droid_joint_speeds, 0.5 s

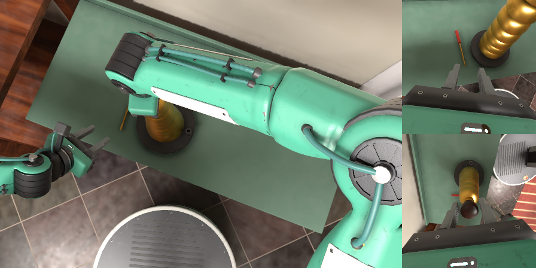R joints 124 7 -129 98 125 -57 158, 542 11 341, 0 0 -100, -100 -2 0, 43. L joints 77 56 -117 131 16 -47 73, 473 165 156, 53 -35 -77, -56 -83 0, 38. Torso joints 692. Base. Camera 368 -99 1081, 14 1 -99, 9 -100 1

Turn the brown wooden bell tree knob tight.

[-0.18, 0.13, 0.23, 0.01, -0.27, -0.19, -1.39, 0.61, 0.00, 0.00, 0.00, 0.00, 0.00, 0.00, 0.00, 0.65, 0.000, 0.000, 0.000, 0.000]
